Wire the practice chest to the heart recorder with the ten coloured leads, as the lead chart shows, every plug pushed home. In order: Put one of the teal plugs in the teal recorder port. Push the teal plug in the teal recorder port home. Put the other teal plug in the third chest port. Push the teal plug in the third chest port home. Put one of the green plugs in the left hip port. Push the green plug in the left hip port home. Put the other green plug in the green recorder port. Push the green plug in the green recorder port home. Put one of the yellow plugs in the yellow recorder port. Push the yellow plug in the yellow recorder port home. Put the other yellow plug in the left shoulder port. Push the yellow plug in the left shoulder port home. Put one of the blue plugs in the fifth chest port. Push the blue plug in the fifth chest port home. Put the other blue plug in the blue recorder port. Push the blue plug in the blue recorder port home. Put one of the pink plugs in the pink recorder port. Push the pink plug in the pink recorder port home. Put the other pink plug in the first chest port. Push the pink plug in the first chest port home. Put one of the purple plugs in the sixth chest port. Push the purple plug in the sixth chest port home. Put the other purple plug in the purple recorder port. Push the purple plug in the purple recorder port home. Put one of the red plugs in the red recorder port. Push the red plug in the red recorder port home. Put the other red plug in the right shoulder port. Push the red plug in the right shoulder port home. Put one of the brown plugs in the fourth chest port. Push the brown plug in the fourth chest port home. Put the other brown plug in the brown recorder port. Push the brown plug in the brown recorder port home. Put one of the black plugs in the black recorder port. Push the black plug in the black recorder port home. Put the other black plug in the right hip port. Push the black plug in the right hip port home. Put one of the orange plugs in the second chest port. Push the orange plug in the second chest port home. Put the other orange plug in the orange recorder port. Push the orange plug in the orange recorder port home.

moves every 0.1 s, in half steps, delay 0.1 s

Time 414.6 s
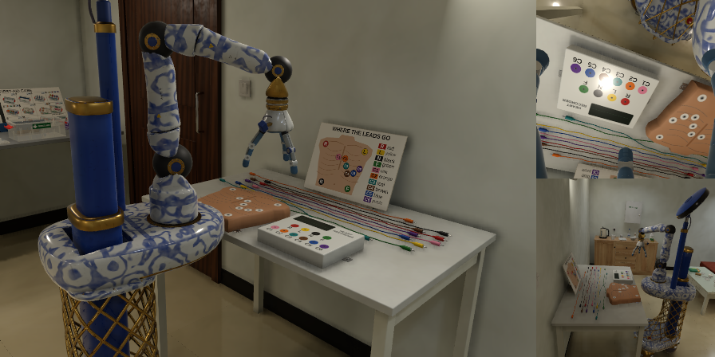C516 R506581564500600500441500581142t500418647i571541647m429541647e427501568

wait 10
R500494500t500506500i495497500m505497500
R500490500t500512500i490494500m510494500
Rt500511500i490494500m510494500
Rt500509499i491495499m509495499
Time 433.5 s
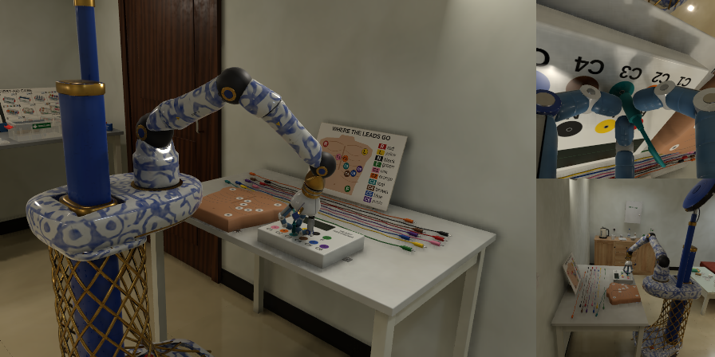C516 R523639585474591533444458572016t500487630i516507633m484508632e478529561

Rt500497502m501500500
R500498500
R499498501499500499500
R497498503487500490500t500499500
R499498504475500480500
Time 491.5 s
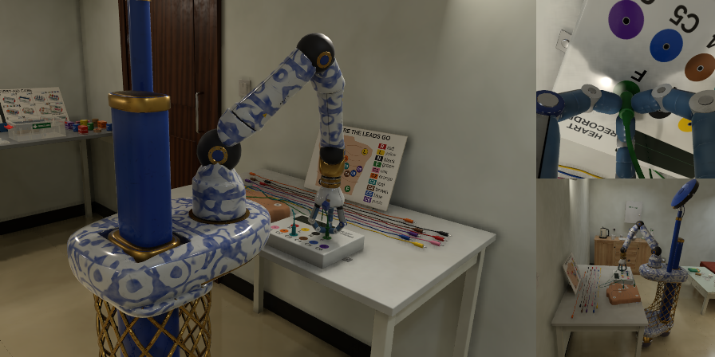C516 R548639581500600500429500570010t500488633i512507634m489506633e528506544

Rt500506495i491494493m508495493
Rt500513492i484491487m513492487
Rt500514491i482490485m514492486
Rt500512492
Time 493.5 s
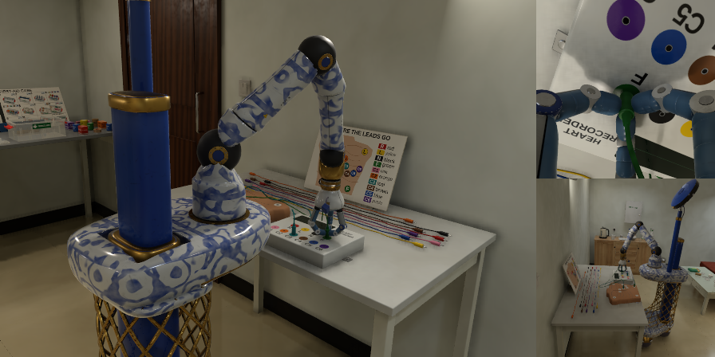C516 R548641581500600500429500570009t500487632i512508633m491506632e529508546

Rt500494500i505503500m493504500
Rt500494501
R500498500t500496501i503501500
R500494500m497501501
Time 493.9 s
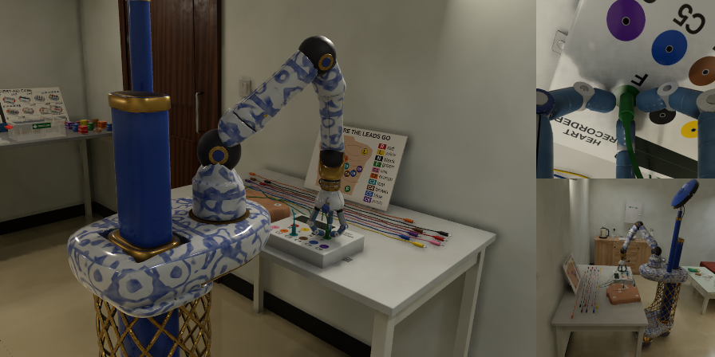C516 R548642581500600500429500570022t500481632i517510633m485509632e529508546

R500478500
R501456499
R507432493496500496500
R517418492493500493500
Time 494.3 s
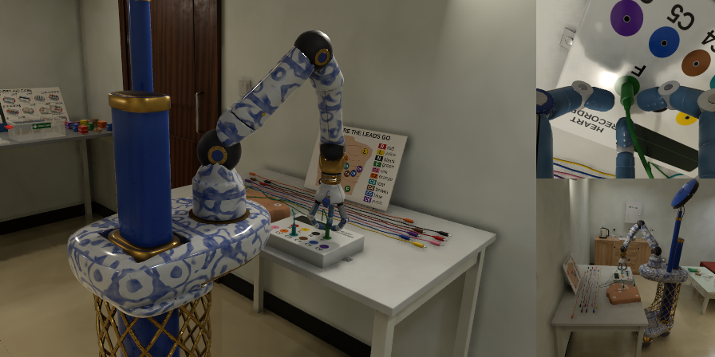C516 R548635581501600500429501570023t500480633i517510633m483510633e526505543

R542426503489500489500
R572444516485500487500
R589464531483502486500
R594480536485502484500e535532536
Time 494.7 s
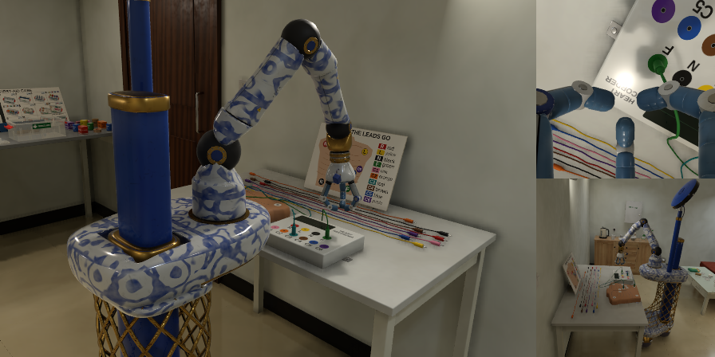C516 R560620582509599491429513569023t500480633i517510633m483510633e519499543

R596492541485500484500
R597502542485500484500
R597514542486500483500
R593526540485500481500
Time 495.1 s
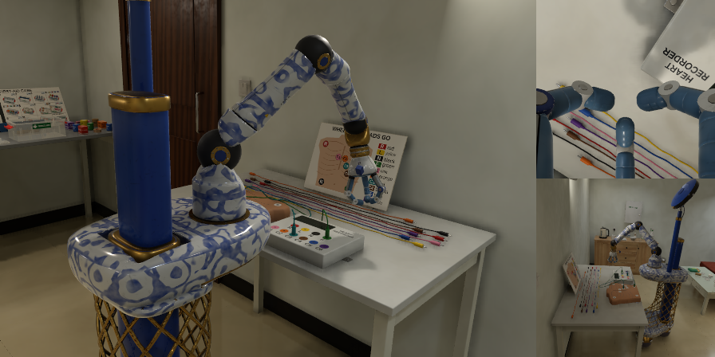C516 R581619591519596480432528568023t500480633i517510633m483509633e527507552

R589540536485500481500
R585552532485500481500
R579562529485500481500
R575564528485500481500
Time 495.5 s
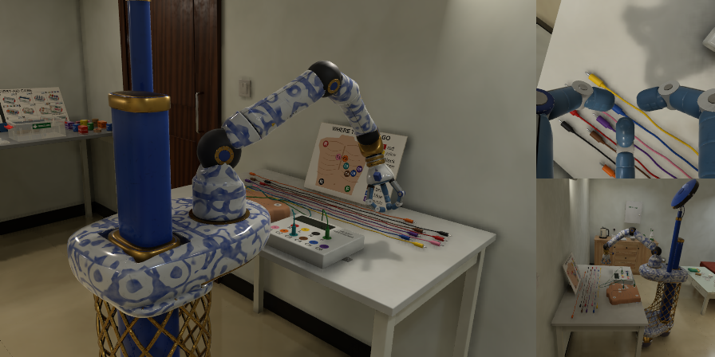C516 R600628598529590469436543564023t500480633i517510633m483509633e536523565

R565560523487500484500
R555552519489498486500
R542540515492498489500
R531530512496498490500
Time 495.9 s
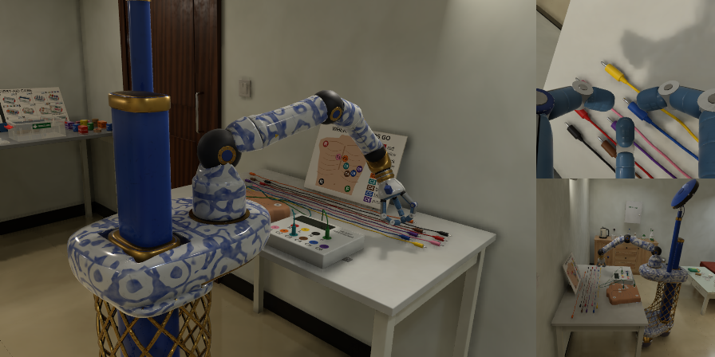C516 R613640602537584460441554560023t500480633i517510633m483509633e541543577

R517518506
hold
R501500501499500499500
hold
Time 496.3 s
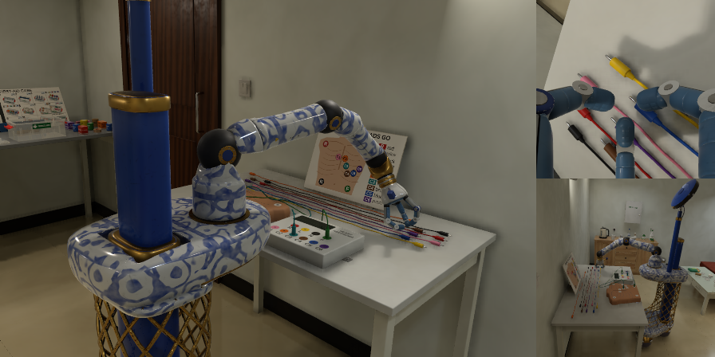C516 R617643603540582460442557559023t500480633i517510633m483509633e541550580

hold
R511512483
R524524468501498499500
R533532456
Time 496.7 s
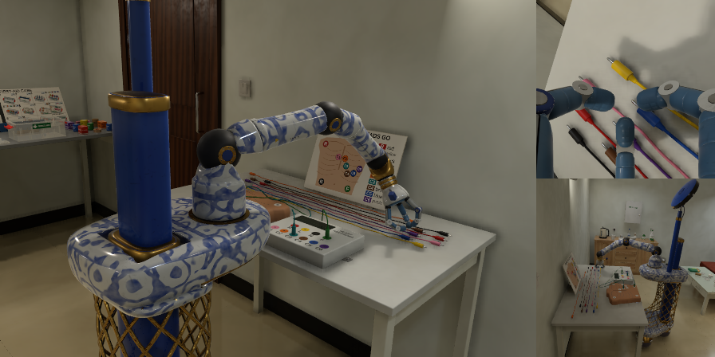C516 R618644602540582459442557558023t500480633i517510633m483509633e542551580

R533534456
R524532471500498500500
R511526486
R504520496
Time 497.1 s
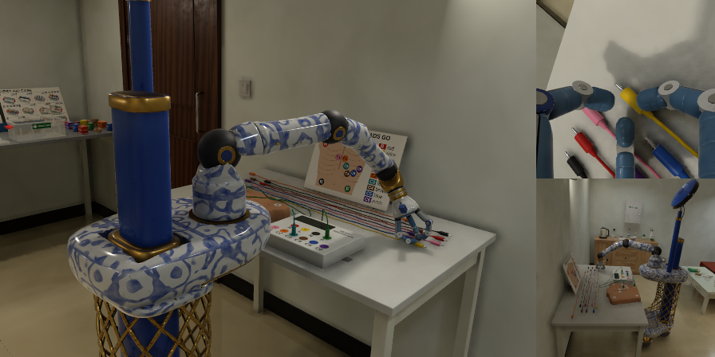C516 R624652594540582460442557558023t500480633i517510633m483509633e545557576

R500516500
R499510501
hold
R500504500i500501500m500501500
Ri500502500
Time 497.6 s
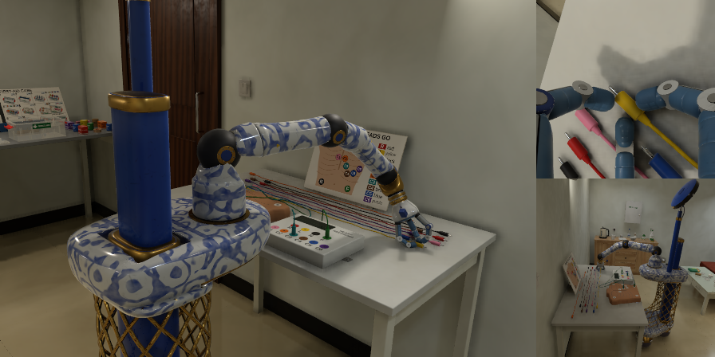C516 R625654594541582460442557558023t500480633i517509632m483509632e545560576

Rt500503500i497500500m503500500
R499504499t500505500i496499500m505499500
R499506499t500505500m505498500
R500506497499498499500t500504500i496499500m505498500
R500508497t500504500i496499501m504498500
R499508499500500500500t500499500i496499501m504498500
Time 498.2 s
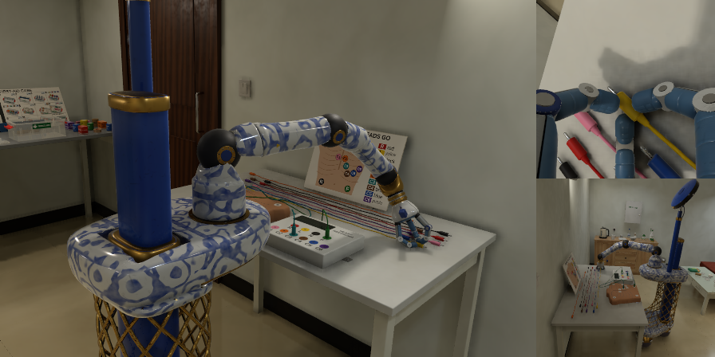C516 R624654593541582460442557557013t500486632i514507632m487507632e545559576

Rt500500499i499501500m501500499
R500500500t500502498i497500497m504499497e503500494
R500488500t500503498e501490493
R496472499t500503499i495499497m506498497e499472493
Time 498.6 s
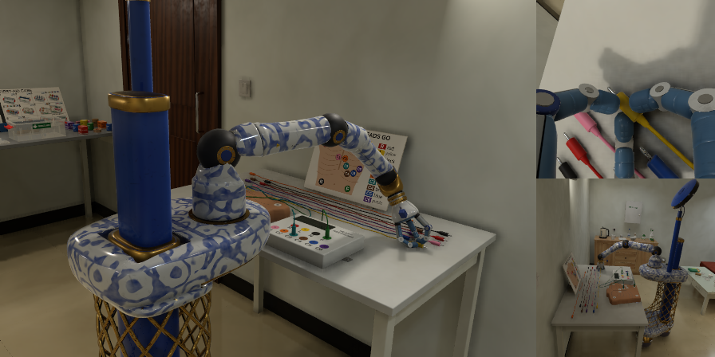C516 R624654593541582460441557557011t500486631i513505632m488505632e545559576

R492458500e497460491
R492456500t500502500m506498497
R492462500i494498497
R494476500
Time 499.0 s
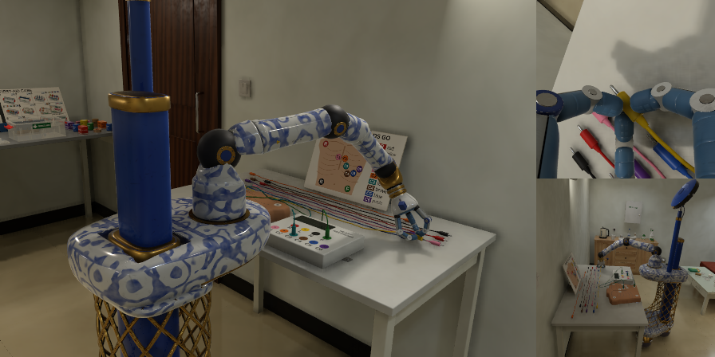C516 R623647593541582460442557557009t500489631i513506632m489505632e545552574

Ri494498496m506499496
hold
R500500500
R496496501501500501500
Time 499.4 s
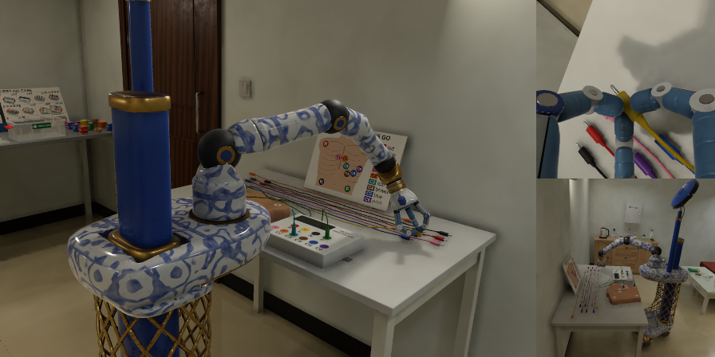C516 R622644593541582460442557557009t500489631i513506632m489505632e544549574

R480486500506502506500
R462474501511504511500
R442460501518506519500
R428452501522508523500
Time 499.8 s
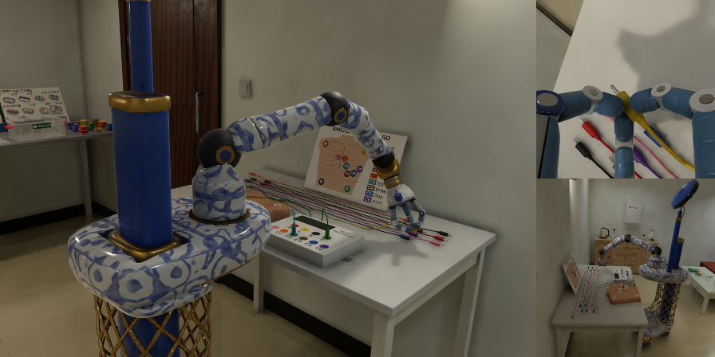C516 R616640594536586464440550562009t500489631i513506632m489505632e544543571

R419446501525508526500
R414446501528508526500m506500496
R412450502529508527500i493499496
R411456501528508529500
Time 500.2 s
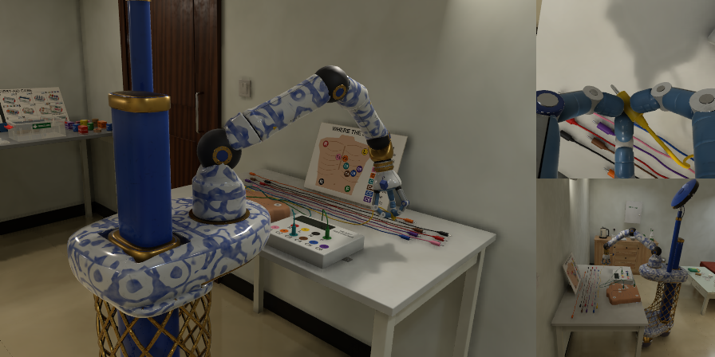C516 R598629595519596481437527572009t500489631i513506632m489505632e540526559

R408466501528508529500m507500496
R405476501529508527500t500499500
R402486503531508526500i494498496e485472428
R400494503531508526500
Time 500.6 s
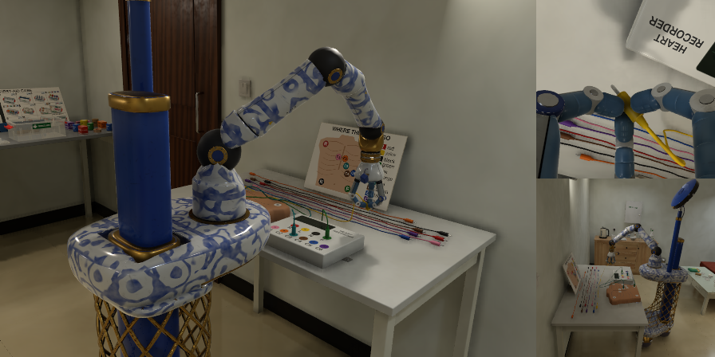C516 R577623596501600501438500579009t500489630i513506632m489505632e535514545

R398498502531508526500t500500501
R398500502531508526500
R398502502532508524500i493499496
R398502502531508523500
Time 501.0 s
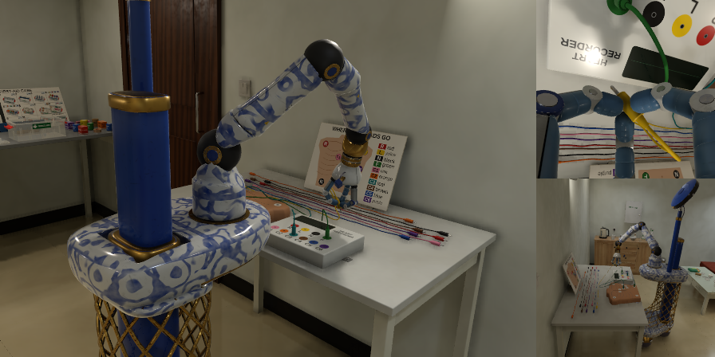C516 R555622597485596523446472579009t500489631i513506632m489505632e532510531

R400502503532508522500
R407508502532506522500
R438534499527504519500
R473558498520504514500
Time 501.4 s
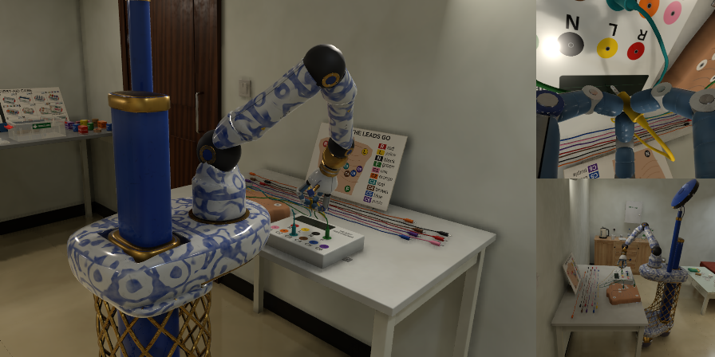C516 R534624598474586544455448573009t500489631i513506632m489505632e530513516

R493558501511502509500m507500496
R497544500
R499524499
hold
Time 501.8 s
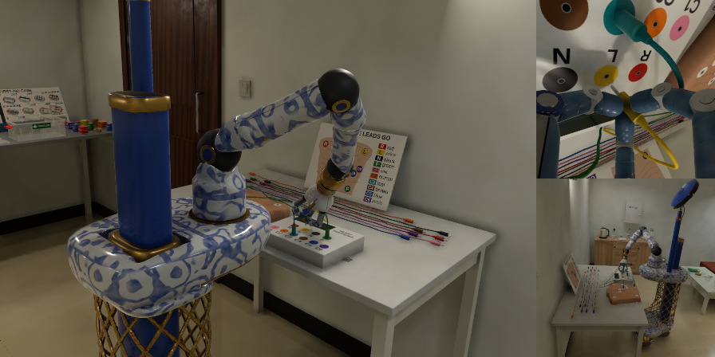C516 R532635598470581551459441570009t500489631i513506632m489505632e538526510

Rt500502499i494498497m506497497
hold
hold
Ri493497496m507498496
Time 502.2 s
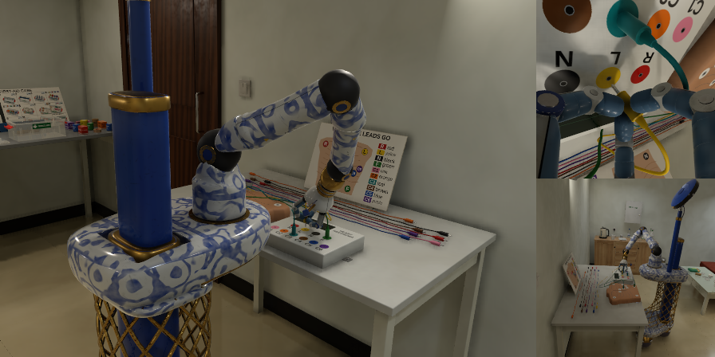C516 R532635598470581551459441570008t500490631i513506633m489504633e538526510

hold
hold
R499504499
R500508497
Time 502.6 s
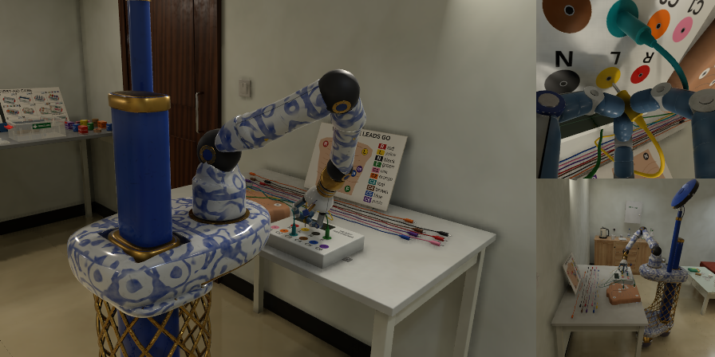C516 R532635598470581550459441570008t500490630i513506633m489504633e538526510

R500508497
R500508500
R500506506
R501506510
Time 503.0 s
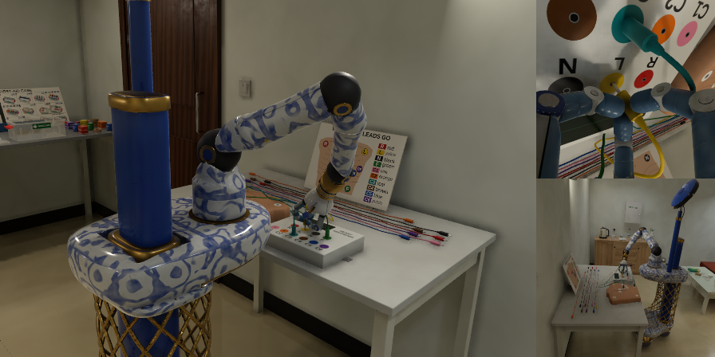C516 R532637597470581551459441570008t500490630i513506633m489504633e539527511

R501504507
R501504501t500501500
hold
hold
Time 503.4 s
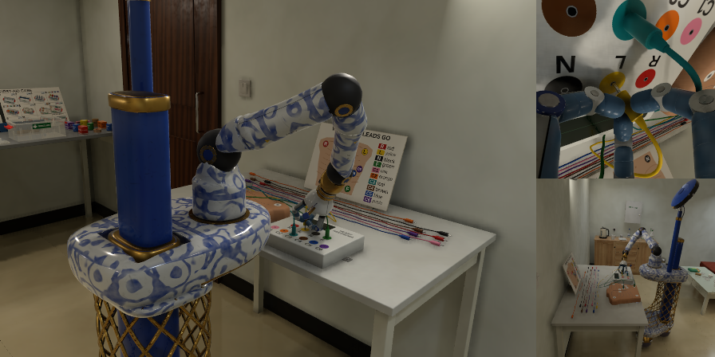C516 R533638598470581550459441570008t500490630i513506633m489504633e540528512

hold
R499500496492500494500t500503499i490495494m510497494
R497500491483500489500t500506497i487493490m514495490
R497500491478500486500i486493490
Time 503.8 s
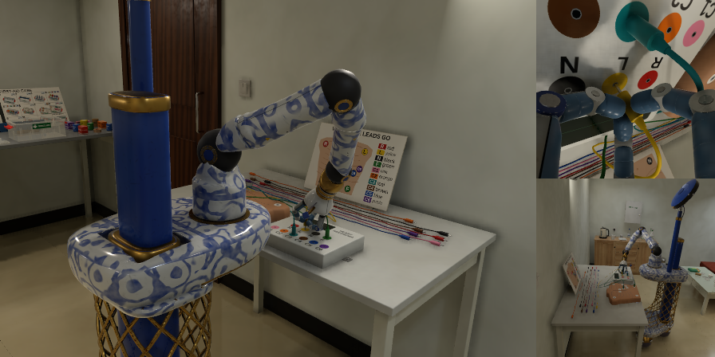C516 R533638598472584547457445572007t500491630i512507633m489504633e540526514

R500500492479500487500t500505497i486492490m515495490
R499502493487500493500
R499506496494500497500
R500508497
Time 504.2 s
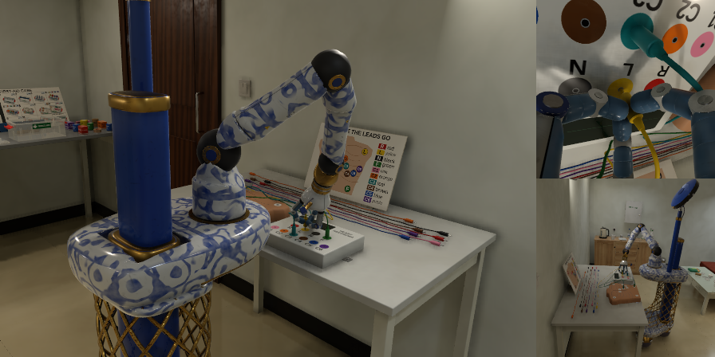C516 R532638596479590537454457578006t500494628i512507633m488503633e536516526

R500508500m516495489
hold
R500504500
hold
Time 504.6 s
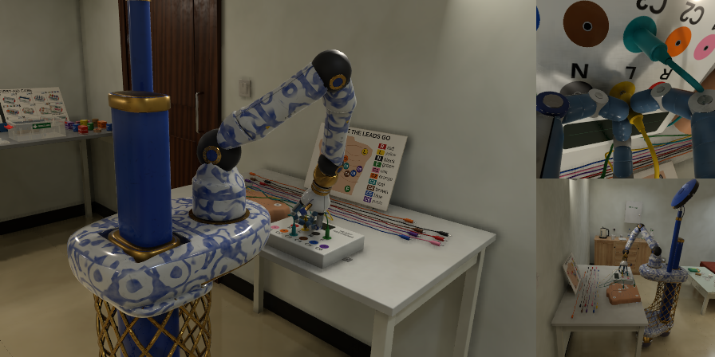C516 R533639596479591537454458578006t500494628i512507633m488503633e536516527

hold
R500500500
Rt500503499m515495489
Rt500500501i490495492m511497492
R500498500t500493503i497499497m503502497
Rt500489504i502502499m497505499
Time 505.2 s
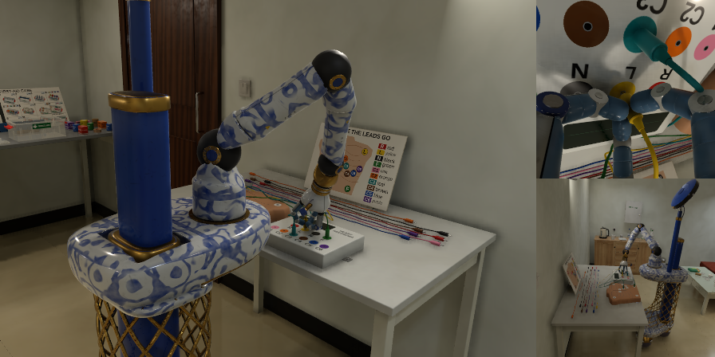C516 R533639596479591536454458578006t500494628i512506633m488503633e536516527

Rt500489504i503503500m496506500
Rt500494502i504503500m496506500
R500500500
Ri501501500m500501500
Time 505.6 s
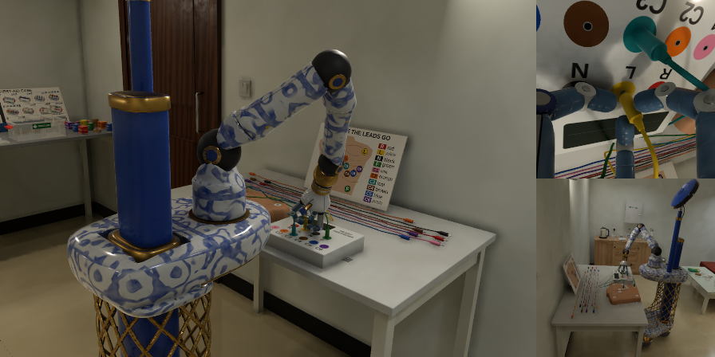C516 R533639596479591536454458578019t500482633i515509632m484509633e536516527

hold
hold
R499500501499500499500
R497498503486500491500
R497496506473500484500
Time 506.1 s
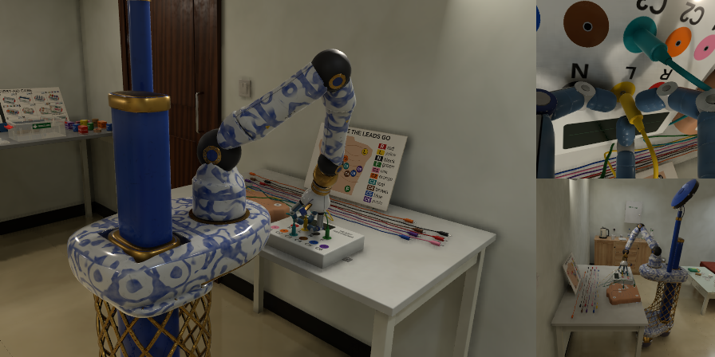C516 R532639596480591535454460579020t500482633i516509632m485509633e536515528

R496496507468500481500
R496496507466500480500
R497496506465500478500
R496494507466500480500
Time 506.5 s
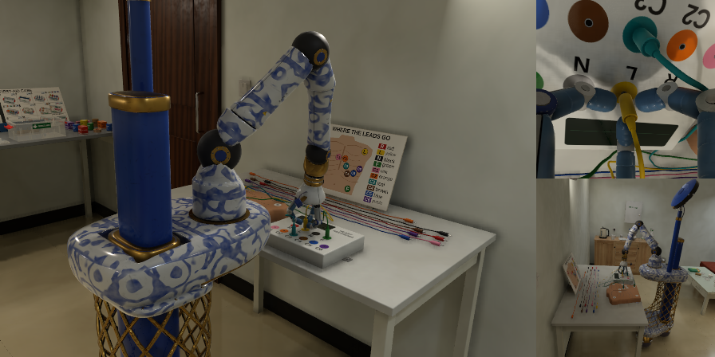C516 R532639596491598516450482585020t500482633i516509632m485509633e525505551

R500494506479500487500
R501496501
hold
R499500499499500499500t500503500i498499500m502499500
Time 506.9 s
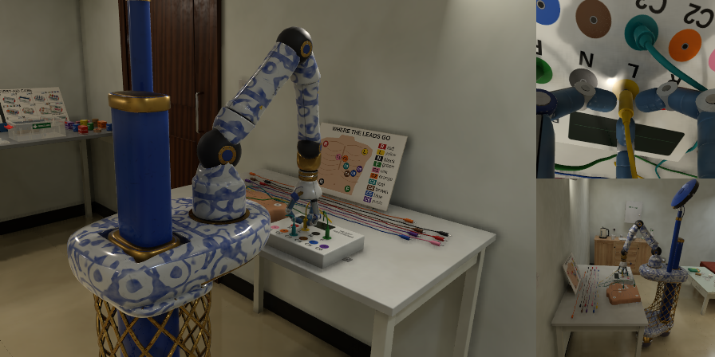C516 R532639596500600501449499586020t500482633i516509632m485509633e516502565

Rt500505500i496497500m504497500
R500500500t500505500
Rt500505500i496497500m504497500
Rt500505500i496498500m505498500
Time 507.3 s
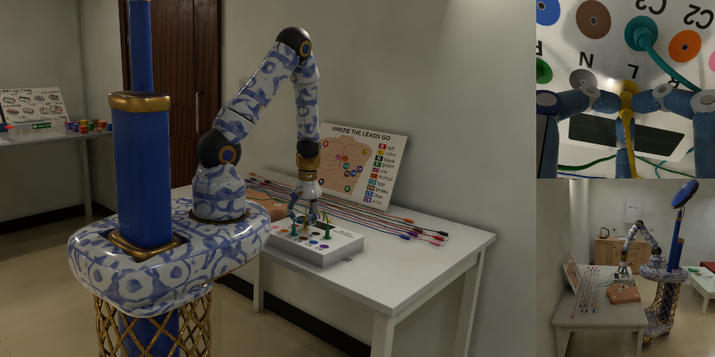C516 R532639596500600500449500586011t500487633i512507633m488507633e516502566

Rt500499500i499500500m502499500
Rt500507495i491495493m509495493
Rt500514490i482490485m518490485
Rt500519485i477487478m523487477
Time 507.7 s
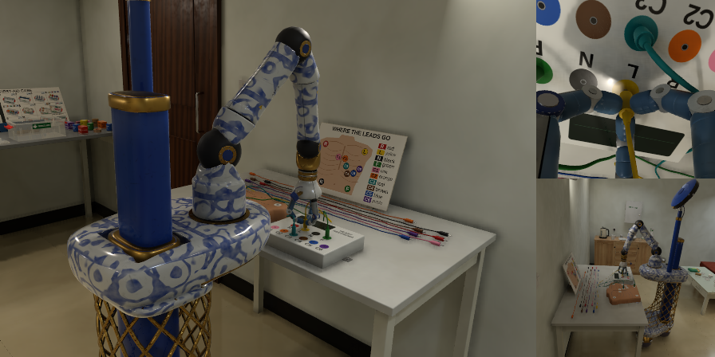C516 R532639596500600500449500586008t500489633i511506632m490505632e516502566

Rt500518486m522488479
hold
R499504501
R499508501m522487479
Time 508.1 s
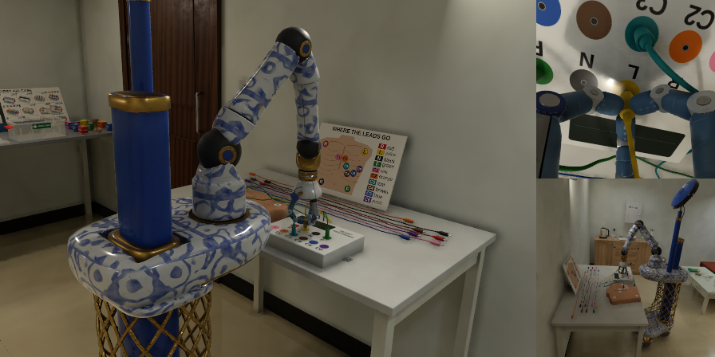C516 R532639596500600500449500586007t500489632i511507632m490506632e516502566

R500512500
R500516500
R499518501
R499520501
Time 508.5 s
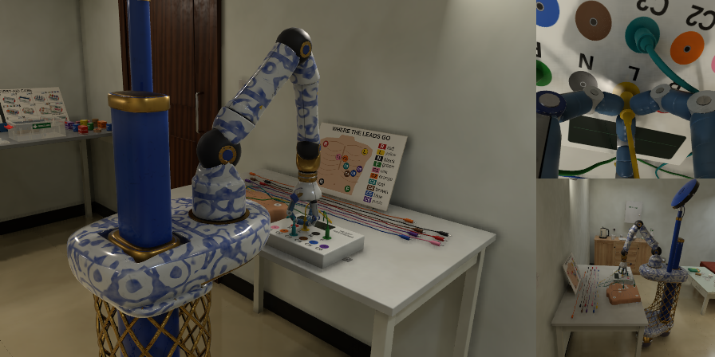C516 R532640596501600500449500586007t500489632i511507632m490506632e516503567

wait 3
Rt500517487i478487480
R500508503t500511491i483490486m516491486
R500506503t500500497i496497496m503498496
R499504501t500492500i505503500m493504500
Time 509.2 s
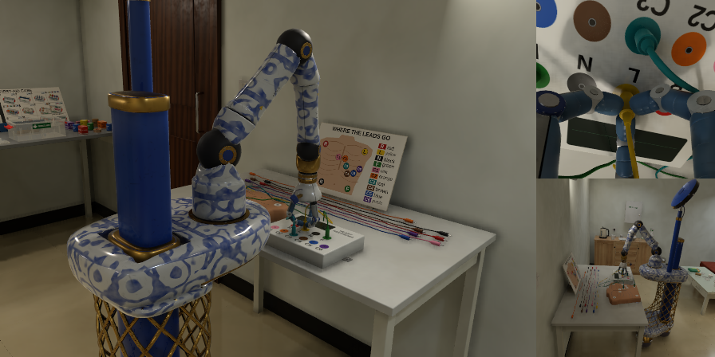C516 R532641596500600500449500586007t500489632i511506632m490505632e516504567

Rt500491501i507505501m492505501
Rt500491502i507506502m491506502
Rt500496501i504503501m496503501
Rt500499500i501500500
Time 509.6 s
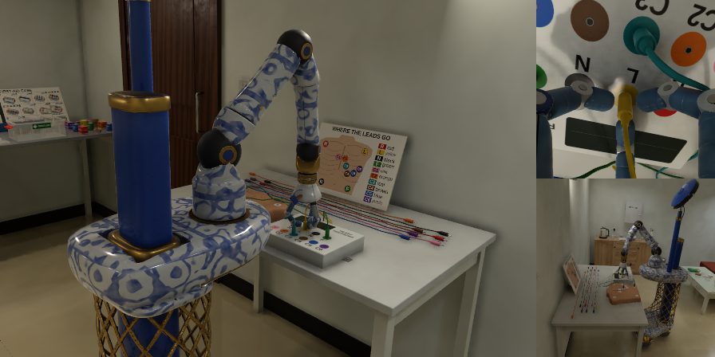C516 R532641597500600500449500586025t500479633i517510632m483510632e517504568

Rt500501500
R500498500
R500482500t500501500
R500462500
R500442500
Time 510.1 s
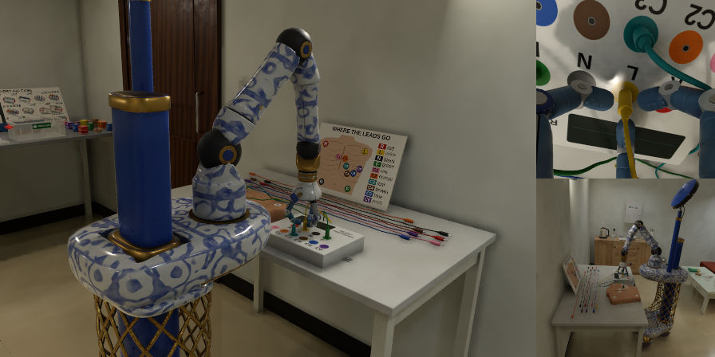C516 R532639597500600500449500586025t500480633i518510632m482511632e516503567

R500432500
R500434500
R500440500
R500452500m501499500
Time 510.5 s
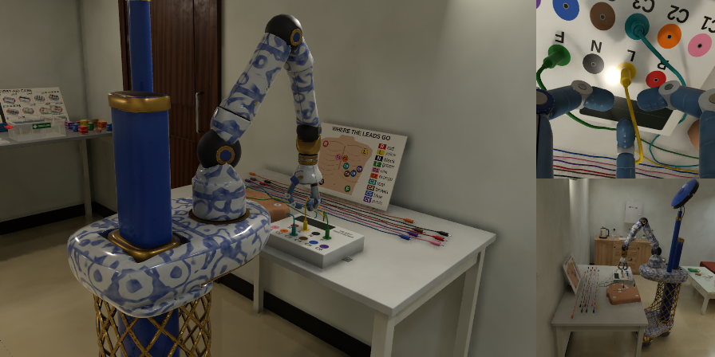C516 R532625596501600500449500586025t500480633i518510632m482511632e509495558

R500466500
R501482501
hold
R500500500
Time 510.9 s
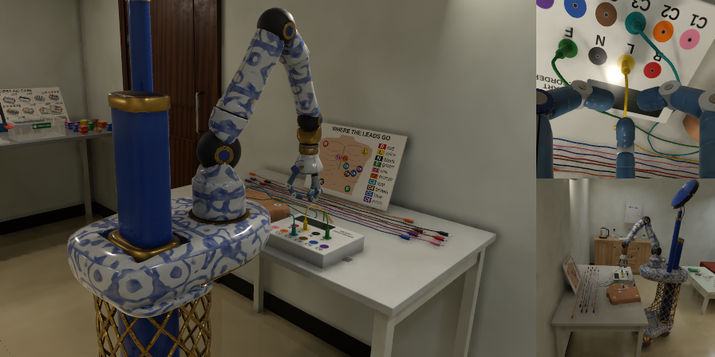C516 R532618597501600500449500586024t500480633i518510632m483510632e504492554

hold
hold
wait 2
B500504500
B501512500
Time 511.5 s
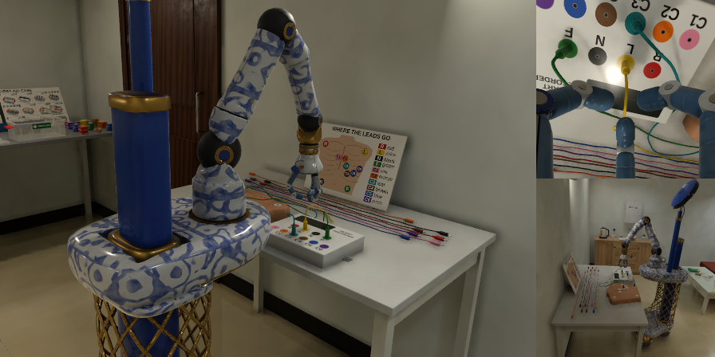C516 R532618597501600500449500586024t500480633i518510632m483510632e504492554

B502519500
B502525500
B502532500
B502538500
